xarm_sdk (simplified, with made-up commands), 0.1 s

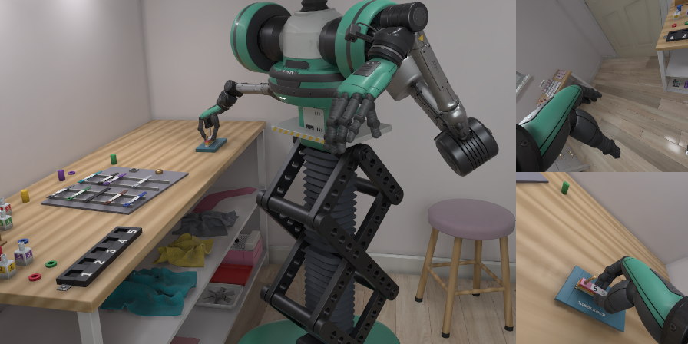R -116 -753 45, 2 -3 -100, 60 -80 4, 13, tips 15 32 124, 22 59 126, 6 60 125, -10 43 56, -22 41 51. L 321 404 333, 0 0 -100, -100 0 0, 96, tips 15 12 123, 21 -106 124, 4 -106 125, -13 -107 122, -28 -104 102. Base. Camera 1012 1027 576, -58 -75 -31, -79 62 -4
right.set_servo_cartesian([-115.6, -753.3, 45.3, 178.0, 0.4, 37.2])
right.set_gripper_position(111)
right.move_thumb(14.6, 31.6, 124.5)
right.move_index(22.4, 58.8, 125.7)
right.move_middle(6.2, 59.5, 125.3)
right.move_ring(-10.4, 43.0, 56.0)
right.move_little(-22.2, 41.5, 50.8)
left.set_servo_cartesian([321.4, 404.2, 332.9, 179.9, -0.1, -90.1])
left.set_gripper_position(850)
left.move_thumb(15.0, 12.0, 123.1)
left.move_index(21.1, -105.7, 124.2)
left.move_middle(4.0, -106.2, 125.3)
left.move_ring(-12.6, -106.9, 121.5)
left.move_little(-28.2, -104.4, 102.2)
base.move(0.0, 0.0, 0.0)

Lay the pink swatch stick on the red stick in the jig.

right.set_servo_cartesian([-115.7, -753.3, 45.1, 178.0, 0.4, 37.1])
right.set_gripper_position(154)
right.move_thumb(14.6, 29.1, 124.5)
right.move_index(22.4, 62.3, 125.6)
right.move_middle(6.2, 63.1, 125.3)
right.move_ring(-10.7, 42.4, 55.7)
right.move_little(-21.8, 41.5, 50.7)
left.set_servo_cartesian([321.6, 404.1, 332.9, 179.9, -0.1, -90.1])
base.move(0.2, 0.0, 0.0)
